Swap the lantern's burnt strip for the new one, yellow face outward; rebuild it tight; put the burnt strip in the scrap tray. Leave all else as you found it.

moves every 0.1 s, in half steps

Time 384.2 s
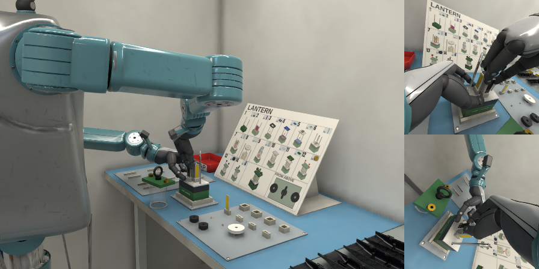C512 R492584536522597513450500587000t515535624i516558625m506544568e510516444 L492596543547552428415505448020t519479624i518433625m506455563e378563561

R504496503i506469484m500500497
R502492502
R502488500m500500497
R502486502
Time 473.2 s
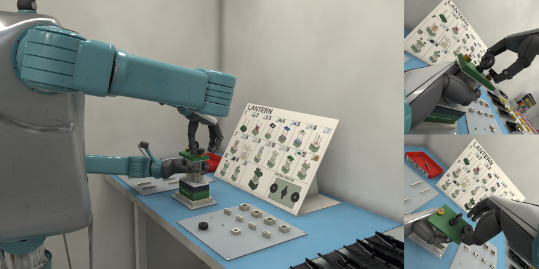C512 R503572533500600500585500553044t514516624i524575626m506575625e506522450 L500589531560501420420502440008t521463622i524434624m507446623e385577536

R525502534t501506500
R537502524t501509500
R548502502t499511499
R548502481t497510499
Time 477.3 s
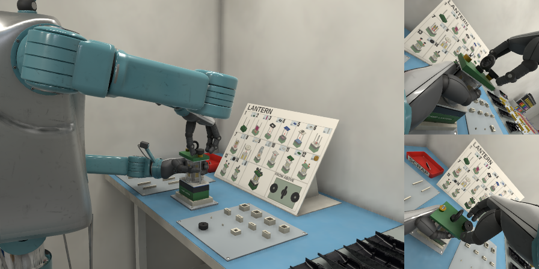C512 R501572531500600500585500553041t515519624i524575626m506575625e507522449 L500589531560501420420502440008t521463622i524434624m507446622e385577536

R502480500t500503500i500497500m500498500
R503460492i500498500m500499500
R505466458t501508499i499495499m500496499e524478465
R509488422t500501500i500498500m500499500e535490433
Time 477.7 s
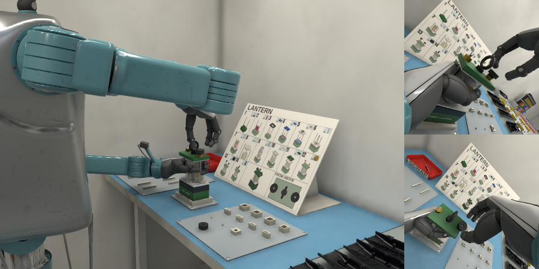C512 R501566527500600501585499553035t515523624i524572625m506573625e509519446 L500589531560501420420502440008t521463622i524434624m507446622e385577536

R510516400498498502500t500506499i499496499m500497499e537506413
R508538402498494502500t500497501i500501501m500500501e527520407
R506560416498486500500i500502500e519528408
R503576430500478500500e510532413
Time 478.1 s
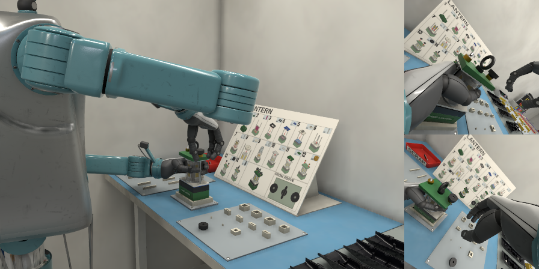C512 R503573508500600500582499557033t515523624i524571626m506572625e515522427 L500589531560501420420502440008t521463622i524434624m507446622e385577536

R502588439500476502500e503534419
R501590443500476502500e498532425
R501590445498476500500e493530430
R501588445500476500500e489528433
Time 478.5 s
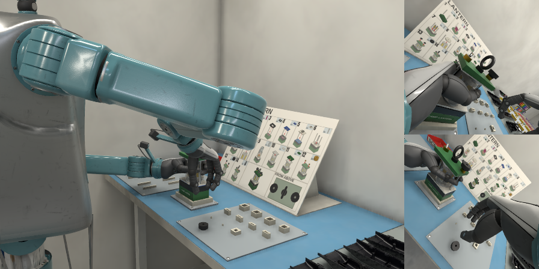C512 R503591495500600500571500571035t515522625i524572625m506572626e515529411 L500589531560501420420502440008t521463622i524434624m507446622e384577537

R502578452500480500500e489522443
R503564460500484500500
R502538478500490502500
hold
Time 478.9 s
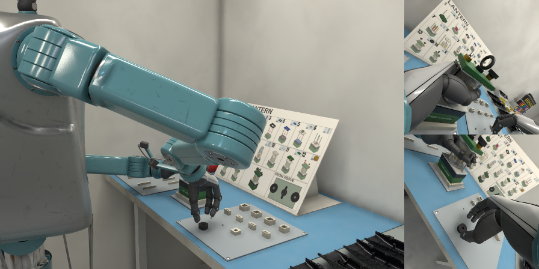C512 R503604487500600500562500579035t515522625i524572625m506572626e513533402 L500589531560501420420502440008t521463622i524434624m507446622e384577537

hold
hold
R502512502
R502526502
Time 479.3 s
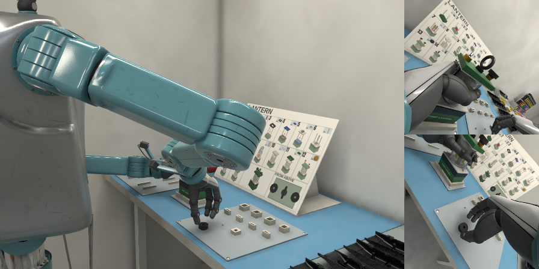C512 R503605487500600500562500579035t515522625i524572625m506572626e513533402 L500589531560501420420502440008t521463622i524434624m507446622e384577537

R502532502
R502528502
R500518500
R500508500
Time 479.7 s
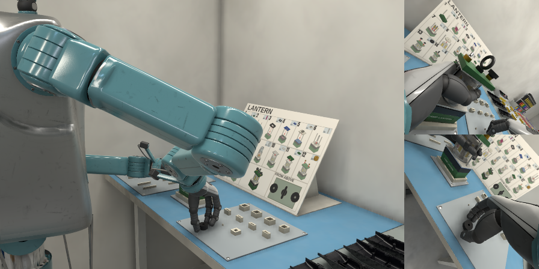C512 R503610487500600500562500579035t515522625i524572625m506572626e512536402 L500589531560501420420502440008t521463622i524434624m507446622e384577537

hold
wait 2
Rt500506500i500496500m500494500
hold
Rt500506500i500496501m500494500
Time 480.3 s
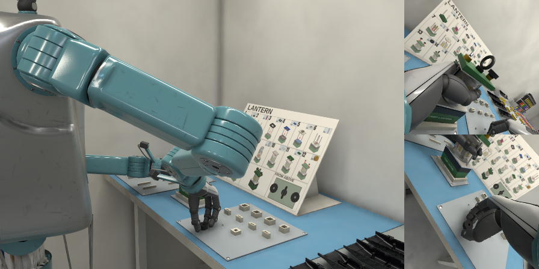C512 R503610487500600500562500579028t515526625i524569625m506568626e512536402 L500589531560501420420502440008t521463622i524434624m507446622e384577537

Rt500506499i500496500m500494499
Rt500505500i500495500m500494500
Rt500504500i500494500m500495500
Rt500499500i500499500m500499500
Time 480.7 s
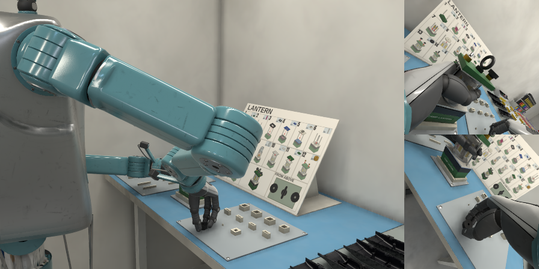C512 R503610487500600500562500579019t515529625i524564626m506562626e512536402 L500589531560501420420502440008t521463622i524434624m507446622e384577537

Rt500505498i500498499m500498498
Rt501511496i499497498m500496497
Rt501514496i499495498m500495498
Ri499494498m500495498
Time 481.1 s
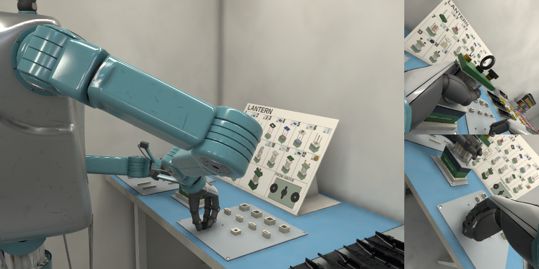C512 R503610487500600500562500579017t516531624i524565625m506562625e512536402 L500589531560501420420502440008t521463622i524434624m507446622e384577537

hold
Rm500494498
hold
hold
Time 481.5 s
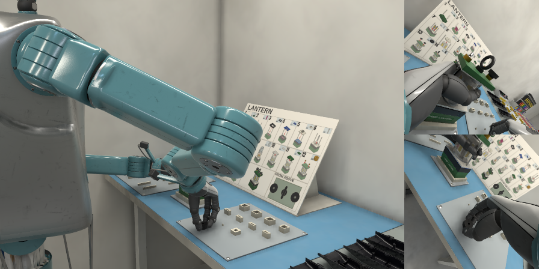C512 R503610487500600500562500579017t516531624i524565625m507562625e512536402 L500589531560501420420502440008t521463622i524434624m507446622e384577537

R502480502
R501456504
R500438512e515466507
R496430524500498500500e517462519
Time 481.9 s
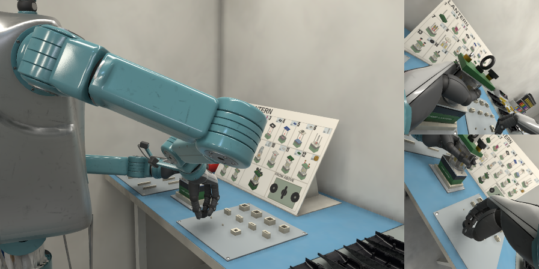C512 R502600488500600500562500579017t515531624i524565625m507562625e513533402 L500589531560501420420502440008t521463622i524434624m507446622e384577537

R491424543498496500500e516464537
R487418557498494500500e514466553
R483416564500494500500e512462561
R483416566500494500500e510460564
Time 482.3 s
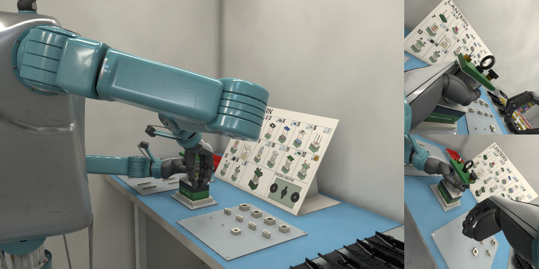C512 R499583499500600500559500581017t516531624i524565625m507562625e516525412 L500589531560501420420502440008t521463622i524434624m507446622e384577536

R485418566500496500500e505458566
R485418566500496500500e501458567
R484424570500494500500e497458568
R483434576500494500500
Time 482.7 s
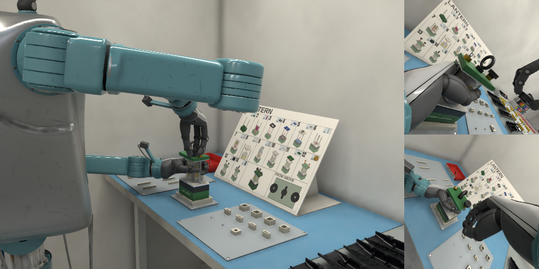C512 R495566514500600500555500583017t516531624i524565625m507562625e517516426 L500589531560501420420502440008t521463622i524434624m507446622e385577536

R486450585
R487466589
R489482591
R491494590
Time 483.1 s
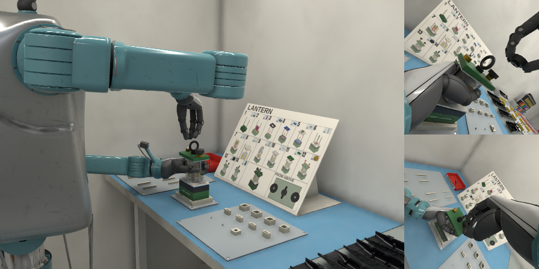C512 R492560532500600500555500584017t516531624i524565625m507562625e512512443 L500589531560501420420502440008t521463622i524434624m507446622e384577536

R494502588e462496573
R493508582e461496565
R497520556
R499534528
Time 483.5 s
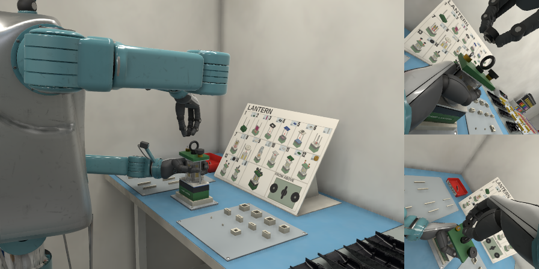C512 R491562546500600499555500584017t516531624i524565625m507562625e504512456 L500589531560501420420502440008t521463622i524434624m507446622e384577536

R503538509
R504534503
R502520500
R502508500
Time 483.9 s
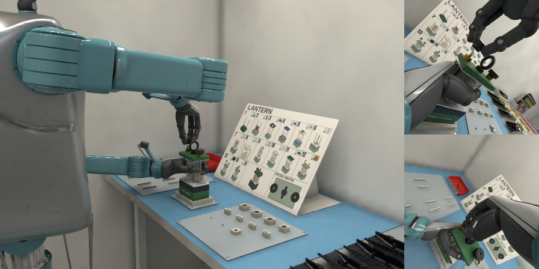C512 R491568546500600500555500584017t516531624i524565625m507562625e503516457 L500589531560501420420502440008t521463622i524434624m507446622e384577536

hold
hold
R502506500
R502508498
hold
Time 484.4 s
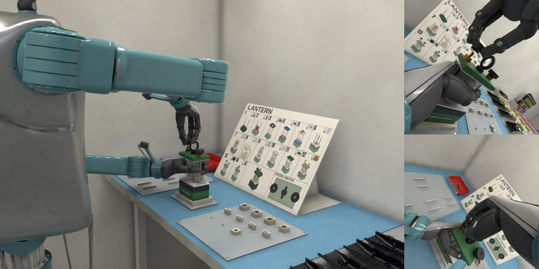C512 R491568546500600500555500584017t516531624i524565625m507562625e503516456 L500589531560501420420502440008t521463622i524434624m507446622e384577536

hold
hold
R502504500
R502506500
R502508500
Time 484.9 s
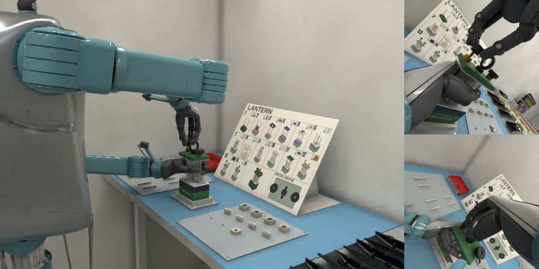C512 R491569545500600500555500584017t516531624i524565625m507562625e503517456 L500589531560501420420502440008t521463622i524434624m507446622e384577536

R502508502
R504512503
R502514502500502500500
R502510500500516500500
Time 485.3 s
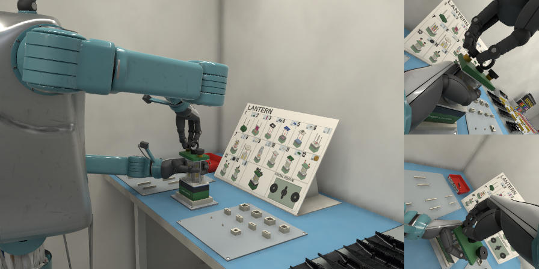C512 R491571546500600500556499583017t515531624i524564625m507562625e503518456 L500589531560501420420502440008t521463622i524434624m507446622e384577536

R502504502500530500500
R502504502500538502500
R502504502500540500500e479498527
R502504502500542500500
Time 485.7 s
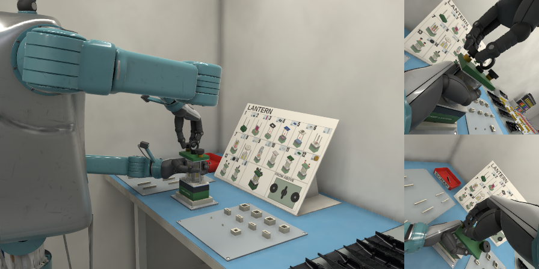C512 R491571546500600501576500565017t515531624i524564625m507562625e500518460 L500589531560501420420502440008t521463622i524434624m507446622e384577537

R502504502498538500500t503512497
R502504500498524500500
R502504500500510500500
hold
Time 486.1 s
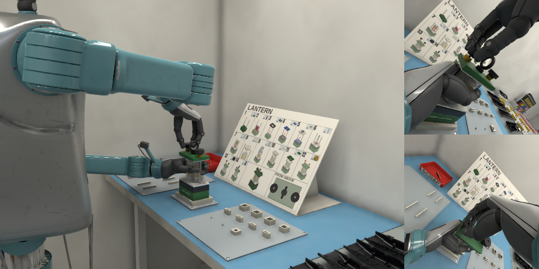C512 R491571545500600500585500553017t516531624i524564625m507561625e496518464 L500589531560501420420502440008t521463622i524434624m507446622e384577537

hold
Rt501509497i499496499m499496498
Rt500503500i500499500m500499500
Rt500499500i500501500m500501500
Rt500499500i500501500m500502500
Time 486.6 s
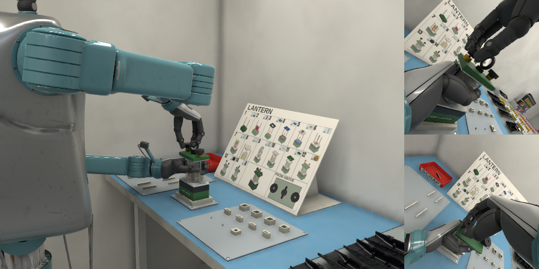C512 R491571545500600500585500553019t516530624i524565625m506562625e496518464 L500589531560501420420502440008t521463622i524434624m507446622e384577537

R502504502t500498500i500502500m500502500
Rt500498500i500502500m500503500
Rt500494500i500506500m500507500
Rt500491500i500509500m500510500
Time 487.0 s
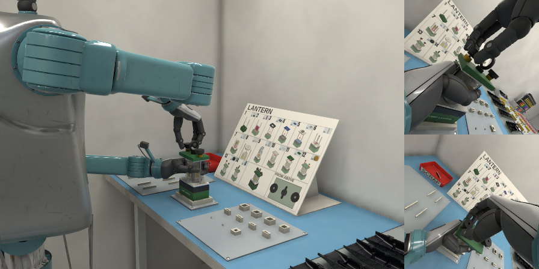C512 R491571546500600500585500553028t516525624i524570625m506568625e496519464 L500589531560501420420502440008t521463622i524434624m507446622e384577537

Ri500506500m500509500
hold
hold
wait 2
R501502504
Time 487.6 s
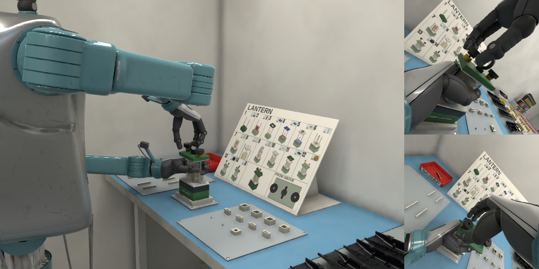C512 R491571546500600500585500553040t516519624i524574625m506575625e496518464 L500589531560501420420502440008t521463622i524434624m507446622e384577537

hold
R501502504
hold
hold
hold
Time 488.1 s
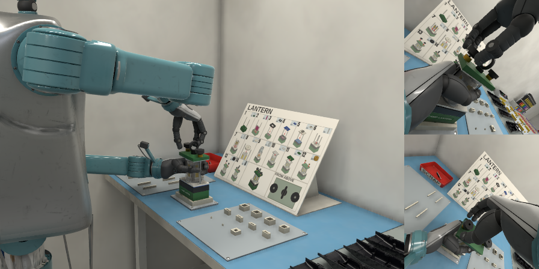C512 R491571546500600500585500553040t516519624i524574625m506575625e496518464 L500589531560501420420502440008t521463622i524434624m507446622e384577537

R514502510
R523504520
R521504530
R517504535t500501500
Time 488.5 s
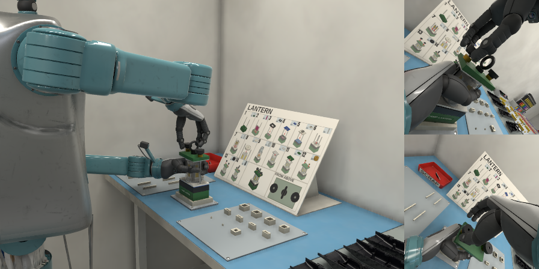C512 R493572549500600500585500553046t514514625i524574625m506575625e494518466 L500589531560501420420502440008t521463622i524434624m507446622e384577537

R525504532
R539502523t501508499
R548502502t499510499
R548502481t496510499
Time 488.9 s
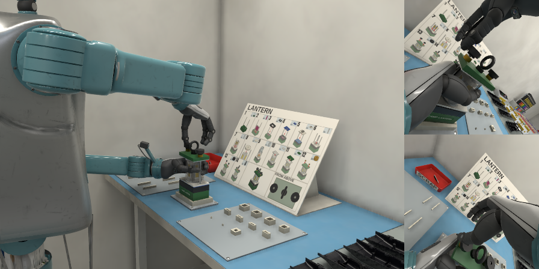C512 R498572554499600500585500553043t521517624i524574625m506575625e492518468 L500589531560500420420502440008t521463622i524434624m507446622e384577537

R530502462e536496465
R503504458t493502500e536496465
R476502472t498497500
R465502490t500496500
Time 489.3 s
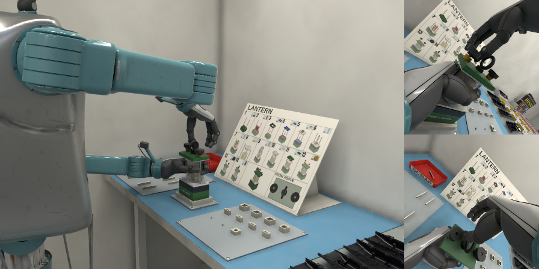C512 R500572547500600501585500553037t514523624i524574625m506575625e498518462 L500589531560501420420502440008t521463622i524434624m507446622e384577537

R465502506
R468502519t503496501
R483502532t506497501
R497502540t509499501
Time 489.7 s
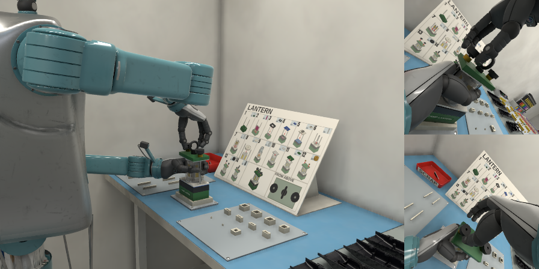C512 R495572548500600500585500553044t508516624i524574625m506575625e495518465 L500589531560501420420502440008t521463622i524434624m507446622e384577537

R518502537t511504500
R536502528t508510500
R548502506t503512499
R547502483t499511499
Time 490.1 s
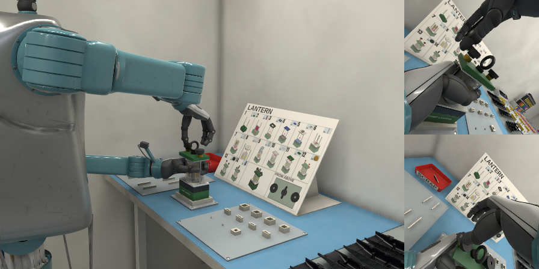C512 R498572554500600500585500553044t523516624i524574625m506575625e492518468 L500589531560500420420502440008t521463622i524434624m507446622e384577537

R530502464t495508499
R503502458t493503500
R477502470t494500500e520498479
R463504490t496497501e502496498
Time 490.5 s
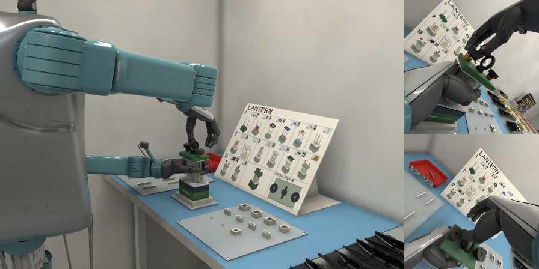C512 R501572547500600501585500553035t517524624i524574625m506575625e498519462 L500589531560501420420502440008t521463622i524434624m507446622e384577537

R462502508t498495501
R468502521t501493501
R482502534t504493501
R497502542t509496501
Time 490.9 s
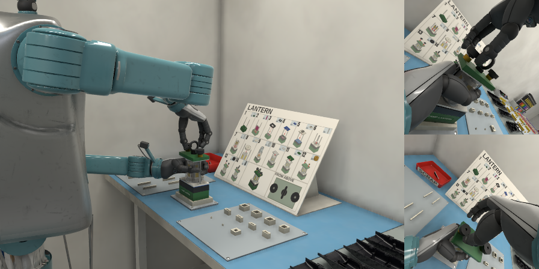C512 R494572548500600500585500553045t507515624i524574625m506575625e495518465 L500589531560501420420502440008t521463622i524434624m507446622e384577537

R518500539t511502501
R536500528t510509500
R548502506t505512499
R549502484t500513499
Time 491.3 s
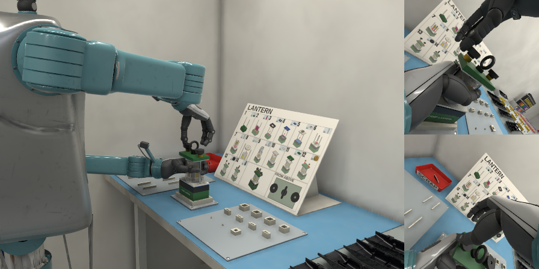C512 R498572554500600500585500553046t523514625i524574625m506575625e492518468 L500589531560500420420502440008t521463622i524434624m507446622e384577537

R532502465t495510499
R505504456t492504500
R477504470t493500500e520498479
R463502490t495497500
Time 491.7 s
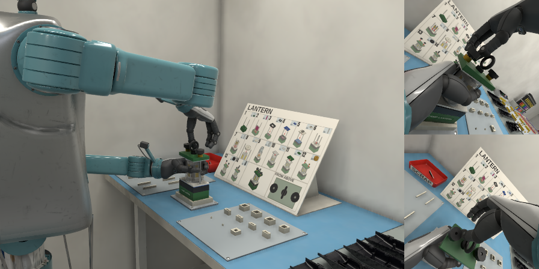C512 R500572546500600500585500553035t517525624i524574625m506575625e498519462 L500589531560501420420502440008t521463622i524434624m507446622e384577537

R464500508t497496500
R468502519t500493501
R482502534t504492502
R497502542t509495502
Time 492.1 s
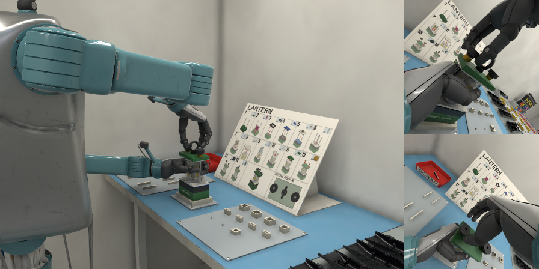C512 R495572548500600500585500553044t506516624i524574625m506575625e495518465 L500589531560501420420502440008t521463621i524434624m507446622e384577536

R516502539t512501501
R534502530t513509500
R549500508t507514499
R551500484t501515499
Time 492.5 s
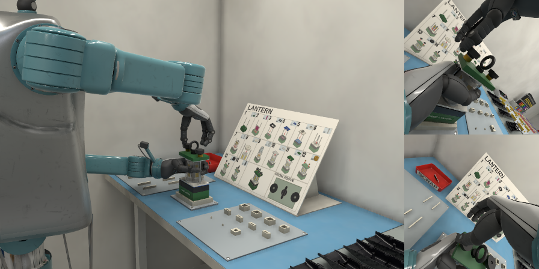C512 R498572554499600500585500553047t523513625i524574625m506575625e491518468 L500589531560500420420502440008t521463622i524434624m507446622e385577536

R532502465t496511499
R503504458t493505500
R476504472t494501500e519498481
R463504490t495497501
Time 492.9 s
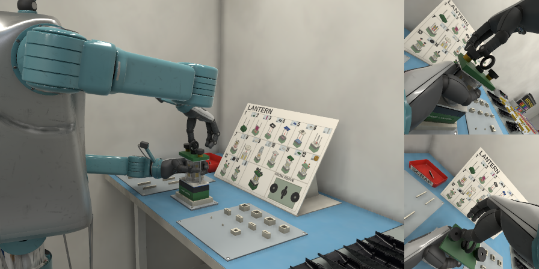C512 R500572546500600500585500553034t517526623i524574625m506575625e498519462 L500589531560501420420502440008t521463622i524434624m507446622e384577536

R462502508t496496501
R467502517t499493501
R470498511t503492501
R474496500t508494501
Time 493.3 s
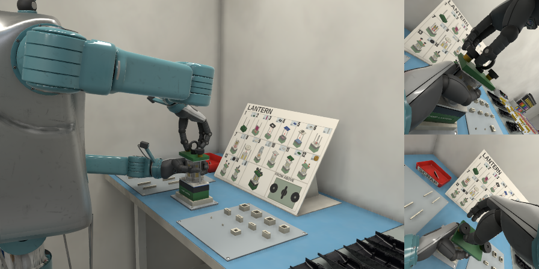C512 R494572547500600500585500553040t508520624i524574625m506575625e496519464 L500589531560501420420502440008t521463622i524434624m507446622e384577536

R484498497t509497501
Rt504499500
Rt500501500
hold
hold
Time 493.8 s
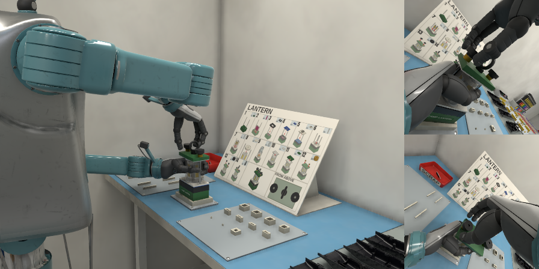C512 R491572546500600500585500553041t515518625i524574625m506575625e496519464 L500589531560501420420502440008t521463622i524434624m507446622e385577536

R511502508
R519504517
R517504529
R514504537
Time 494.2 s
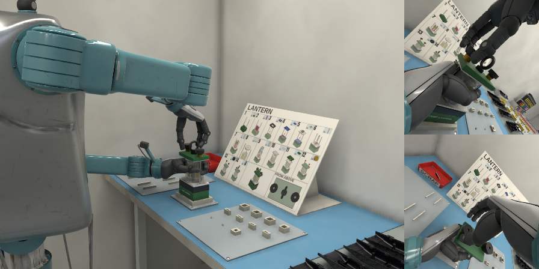C512 R494572549500600500585500553046t513513625i524574625m506575625e494519466 L500589531560501420420502440008t521463622i524434624m507446622e385577536

R523504534t502506499
R539504525t502510499
R548502502t500512499
R548502481t497510499
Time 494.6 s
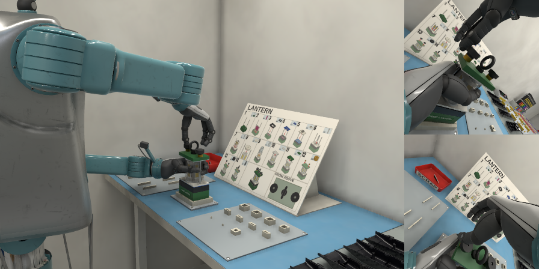C512 R499572554500600500585500553041t520518624i524574625m506575625e491519468 L500589531560501420420502440008t521463622i524434624m507446622e385577536

R529502462t494506499
R501504458t495501500e538498464
R476502472t499497500
R465502490t500495501
